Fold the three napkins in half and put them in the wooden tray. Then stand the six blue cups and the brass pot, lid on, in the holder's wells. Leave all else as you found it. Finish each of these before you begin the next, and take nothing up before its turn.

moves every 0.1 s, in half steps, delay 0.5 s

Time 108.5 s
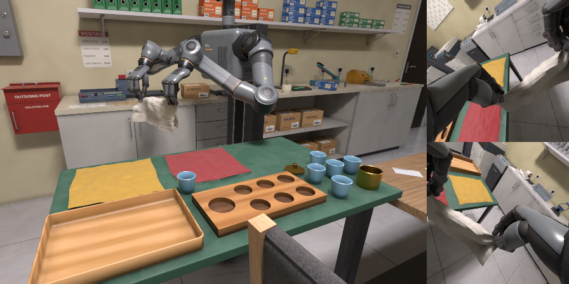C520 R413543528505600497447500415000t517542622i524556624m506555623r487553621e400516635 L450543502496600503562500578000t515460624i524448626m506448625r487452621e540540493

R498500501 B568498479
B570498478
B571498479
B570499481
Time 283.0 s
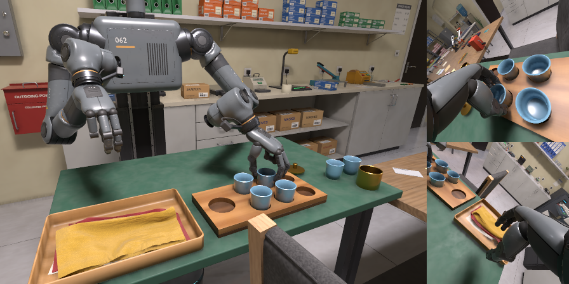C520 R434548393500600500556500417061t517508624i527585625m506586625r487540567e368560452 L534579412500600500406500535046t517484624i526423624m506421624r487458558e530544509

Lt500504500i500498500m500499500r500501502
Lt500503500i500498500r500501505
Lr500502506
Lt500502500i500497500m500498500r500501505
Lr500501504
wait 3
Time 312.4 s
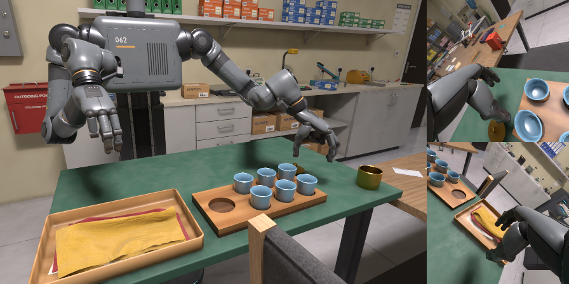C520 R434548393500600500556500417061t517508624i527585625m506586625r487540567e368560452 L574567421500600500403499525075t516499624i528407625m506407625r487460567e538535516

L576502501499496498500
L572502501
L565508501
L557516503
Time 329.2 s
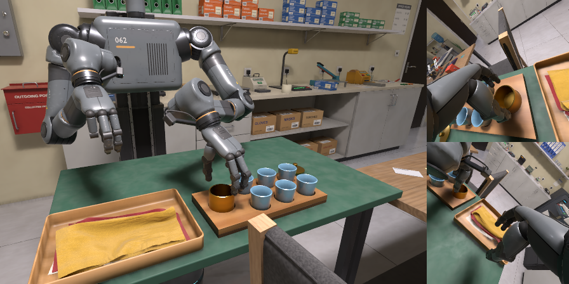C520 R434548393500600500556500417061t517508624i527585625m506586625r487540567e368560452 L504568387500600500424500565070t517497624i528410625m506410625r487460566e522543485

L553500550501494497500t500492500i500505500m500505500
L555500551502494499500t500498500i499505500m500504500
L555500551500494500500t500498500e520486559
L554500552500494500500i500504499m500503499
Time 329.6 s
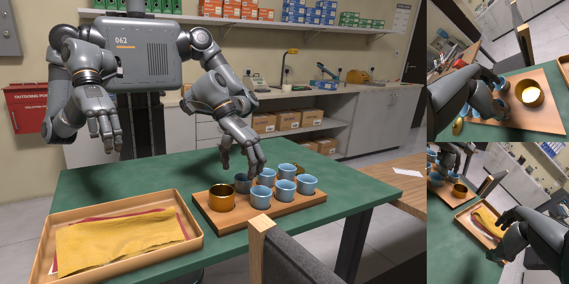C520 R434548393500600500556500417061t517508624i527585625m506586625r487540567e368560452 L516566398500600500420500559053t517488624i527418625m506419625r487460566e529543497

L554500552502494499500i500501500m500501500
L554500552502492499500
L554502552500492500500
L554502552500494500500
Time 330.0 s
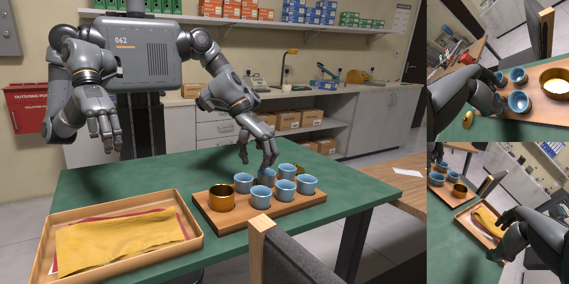C520 R434548393500600500556500417061t517508624i527585625m506586625r487540567e368560452 L528567409500600500417500556037t517480624i526426625m506427625r487460566e533541510

L554502552500494500500e506478558
L553504550500494500500e503476555
L553506550502494499500e500478552
L552506548502494499500
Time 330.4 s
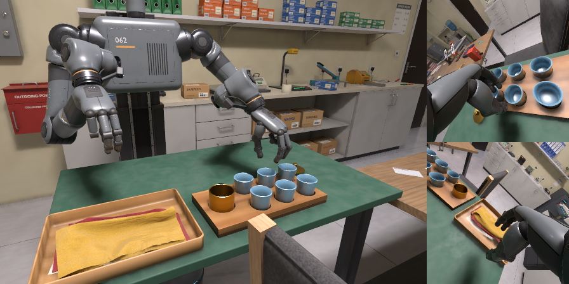C520 R434548393500600500556500417061t517508624i527585625m506586625r487540567e368560452 L540567421500600500414500551034t517479624i526428625m506428625r487460566e534538523

L552510548499494498500
L551516546
L543528536500496500500
L530538525
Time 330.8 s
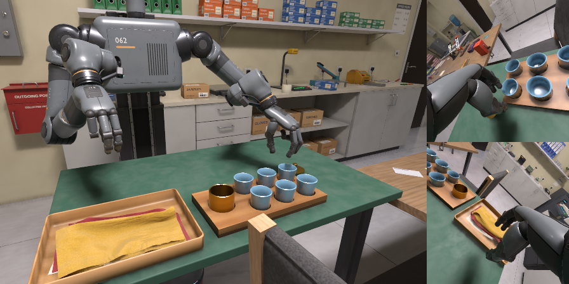C520 R434548393500600500556500417061t517508624i527585625m506586625r487540567e368560452 L552568432500600500412500547034t517479624i526428625m506428625r487460566e535534536

L516540513
L506534504
L501520502
L498506501
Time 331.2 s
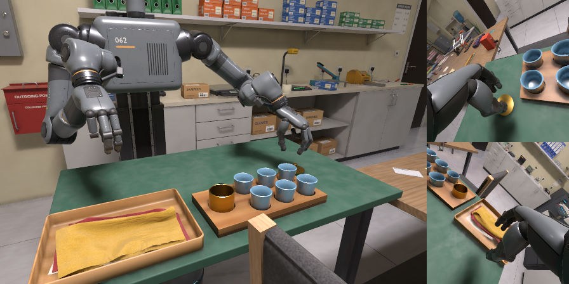C520 R434548393500600500556500417061t517508624i527585625m506586625r487540567e368560452 L563571442500600499410500544034t517479624i526428625m506428625r487460566e533531545

hold
hold
hold
hold
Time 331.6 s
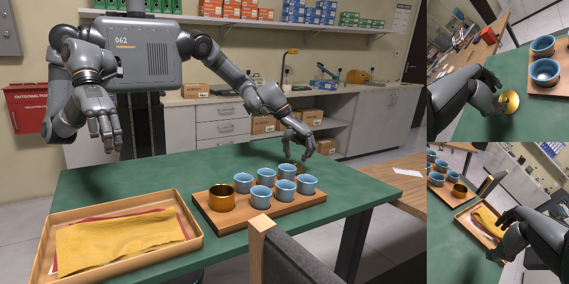C520 R434548393500600500556500417061t517508624i527585625m506586625r487540567e368560452 L566579445500600500410500543034t517479624i526428625m506428625r487460566e531532546

L500502500
L500504500
L500508500
L500510500502500499500
L500510500
L500508500i500502500
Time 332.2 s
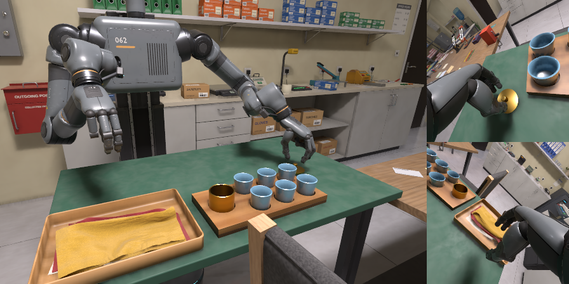C520 R434548393500600500556500417061t517508624i527585625m506586625r487540567e368560452 L566579445500600500410500543034t517479624i526428625m506428625r487460566e531532547

L500508500t500495499i500504499m500502499r500500499e503498501
L500510500t499498500i500503500m500502500r500500501e502498499
L500510500t500498500i500502500m500501500r500499500
L500510500t500495499i500503499m500503499r500500499
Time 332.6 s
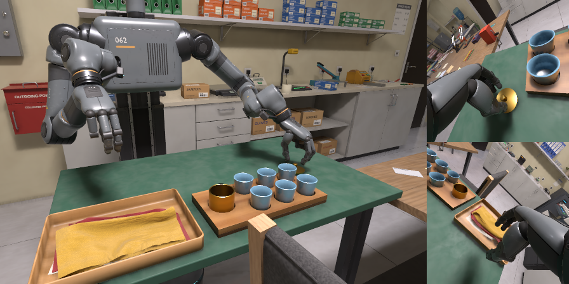C520 R434548393500600500556500417061t517508624i527585625m506586625r487540567e368560452 L566581445500600500410500543034t517479624i526428625m506428625r487460566e530533546

L500510500t500499500i500501500m500501500r500499500
L500508500t500495499i500502499m500502499r500500499
L500504500t500502501i500498501m500500501r500500501
L500502500
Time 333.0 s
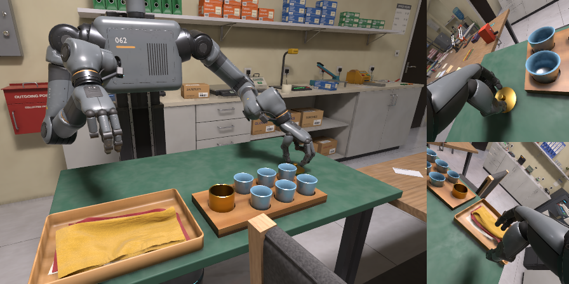C520 R434548393500600500556500417061t517508624i527585625m506586625r487540567e368560452 L566583445500600500410500543030t517477623i526431625m506430624r487460567e530533546

hold
hold
hold
Lt500497500i500502500m500501500
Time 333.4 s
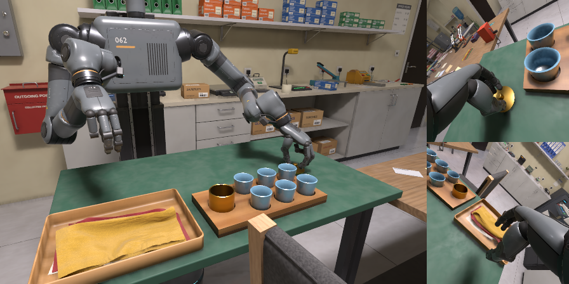C520 R434548393500600500556500417061t517508624i527585625m506586625r487540567e368560452 L566585445500600500410500543024t517473623i525433624m506432624r487459566e530533546

Lt500493499i500504499m500503499r500500498
Lt500495500i500505500m500505500r500501500
Lt500496499i500503499m500502499r500500499
Lt500499500i500502500m500501500r500500501
Lt500499500m500501500
Lt500497499i500502500m500502500r500500498
Lt500497500i500504500m500504500r500500501
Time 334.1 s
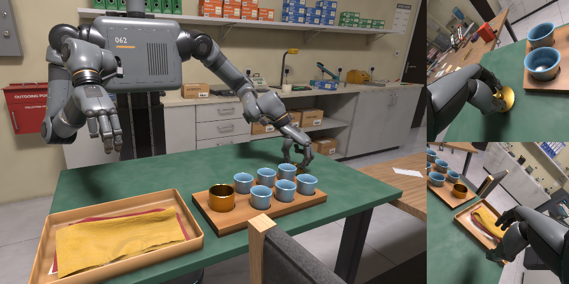C520 R434548393500600500556500417061t517508624i527585625m506586625r487540567e368560452 L566585445500600500410500543020t517471623i525434625m506434624r487460566e530533546

Lt500497500i500505500m500504500r500500501
Li500504500m500504500
Lt500497500i500505500m500504500
Lt500501500i500501500m500504500
Lm500504500
Lt500497499i500502499m500500499r500500499
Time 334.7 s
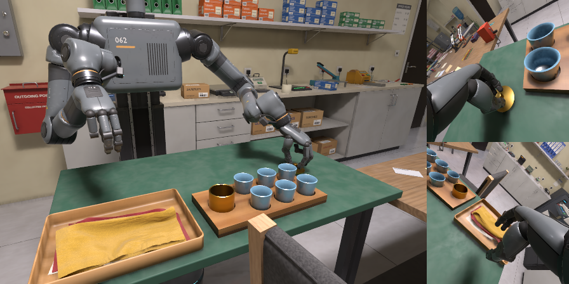C520 R434548393500600500556500417061t517508624i527585625m506586625r487540567e368560452 L566585445500600500410500543012t517468623i525439625m506438624r487460567e530533546

Lt500494498i500503499r500500497
Lt500494499m500499500
Lt500496499r500500497
Lm500501500r500500497
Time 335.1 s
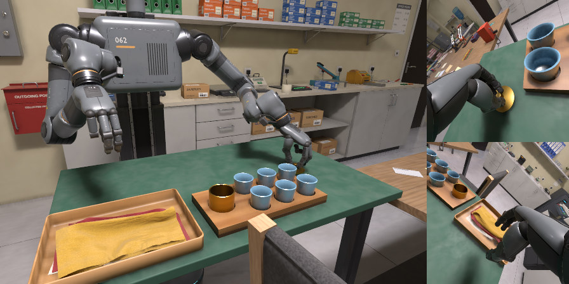C520 R434548393500600500556500417061t517508624i527585625m506586625r487540567e368560452 L566585445500600500410500543010t517468624i525441625m506442625r487460567e530533546

Lm500502499
Lr500499498
hold
hold
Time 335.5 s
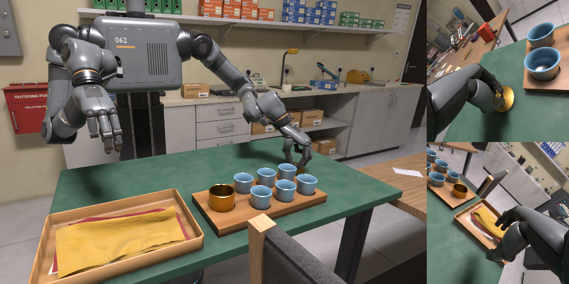C520 R434548393500600500556500417061t517508624i527585625m506586625r487540567e368560452 L566585445500600500410500543009t517467623i525442625m506440625r487460564e530533546

Lt501494499i500503499m500502499r500500499
L500498500t501493498i500504499m500503499r500499498
L500486500r500500497
L498472501r500499497
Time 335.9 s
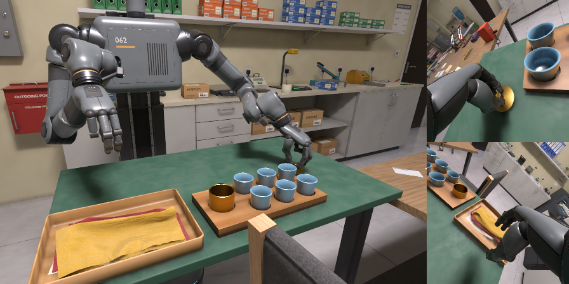C520 R434548393500600500556500417061t517508624i527585625m506586625r487540567e368560452 L566585445500600500410500543009t517467623i525442625m506441624r487459561e530533546

L496458500i500505499
L495450498t502493498m500504498r500499498
L490442491498500501500t502492498i500505498e516486496
L481442486498502501500
L471450477501504502500t501492498m500503499
L464460469502506499500
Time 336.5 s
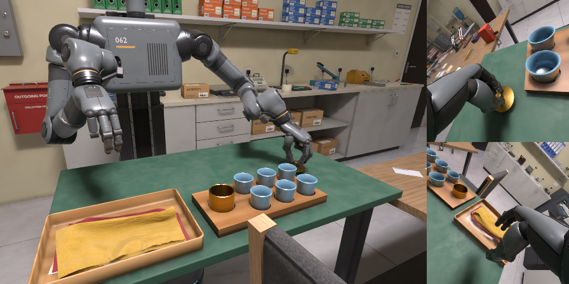C520 R434548393500600500556500417061t517508624i527585625m506586625r487540567e368560452 L566581445500600500410500543008t517466623i525442625m506441624r487458558e531532546

L460476467500506500500
L460488465500506500500
L458494461501506502500
L457494457501506502500
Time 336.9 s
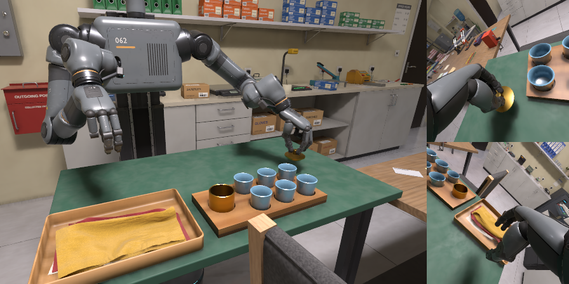C520 R434548393500600500556500417061t517508624i527585625m506586625r487540567e368560452 L563569443500600499410500544007t518466623i524442624m506442624r486457556e534530544

L454496456500506500500
L453496454
L452496452498504501500e502510447
L451496453498506501500
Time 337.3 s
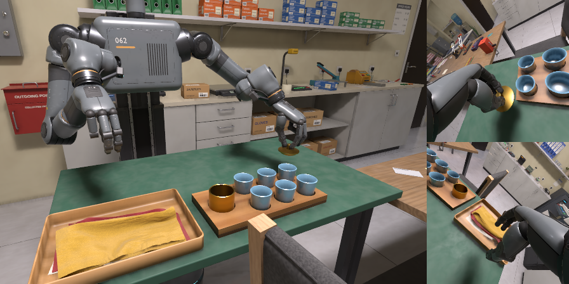C520 R434548393500600500556500417061t517508624i527585625m506586625r487540567e368560452 L554564435500600500413500548007t518466623i524442624m506442624r486457556e536532536

L451498453500506500500
L452498452500506500500
L452498452500506500500
L451498455501506502500
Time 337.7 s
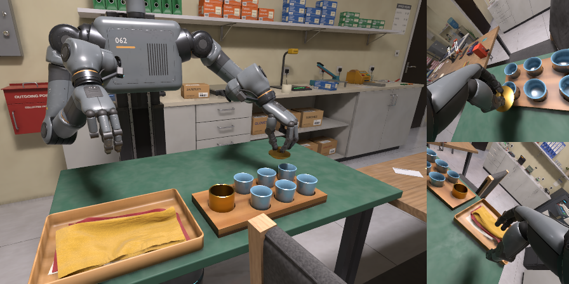C520 R434548393500600500556500417061t517508624i527585625m506586625r487540567e368560452 L544563425500600500414500552007t518466623i524442624m506442624r486457556e537536525

L452500457499506503500
L452500457498506501500
L451500455500508500500e490502448
L451500455500508500500e490500448
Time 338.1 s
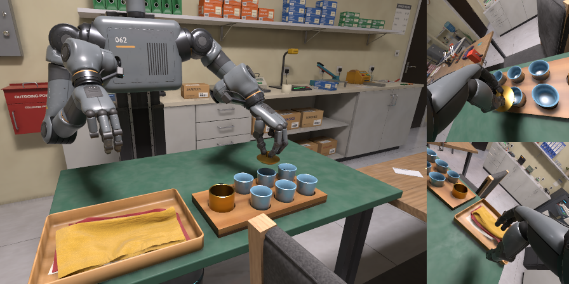C520 R434548393500600500556500417061t517508624i527585625m506586625r487540567e368559452 L533563414500600500417500555007t518466623i524442624m506442624r486457556e535539512

L453500454498506501500e484502450
L454500456498506501500
L453500459500506500500t499492498
L453502459500506500500
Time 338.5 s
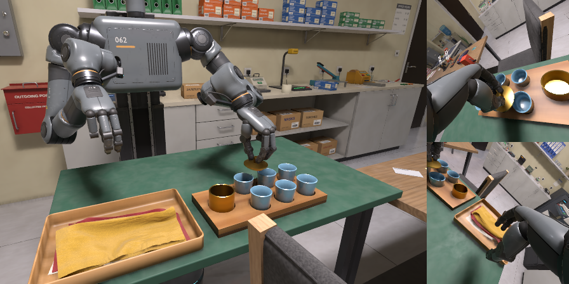C520 R434548393500600500556500417061t517508624i527585625m506586625r487540567e368560452 L523563405500600500420500559007t518466623i524442624m506442624r486457556e532540501

L458504461
L465506467
L472510475
L481516484
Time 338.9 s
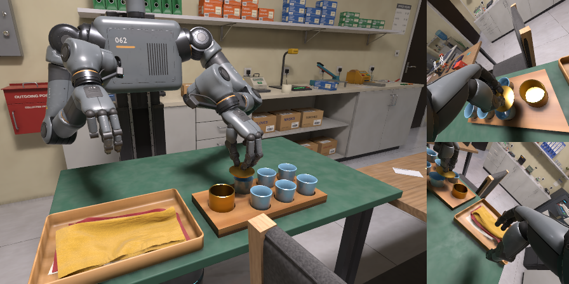C520 R434548393500600500556500417061t517508624i527585625m506586625r487540567e368560452 L512563395500600500423500563007t518466623i524442624m506442624r486457556e528541489

L491510493
L497502497
hold
Lt502493498m500504498
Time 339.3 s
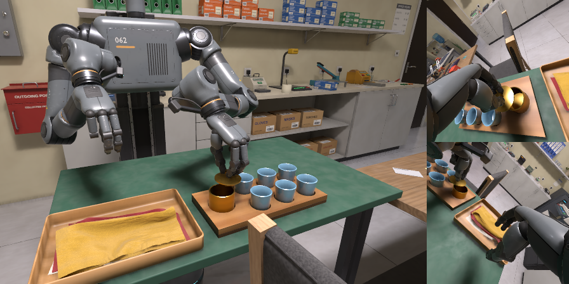C520 R434548393500600500556500417061t517508624i527585625m506586625r487540567e368560452 L503564387500600500424500565007t516465623i524442624m506441624r486457556e523541481

hold
hold
L501500502
L501502502
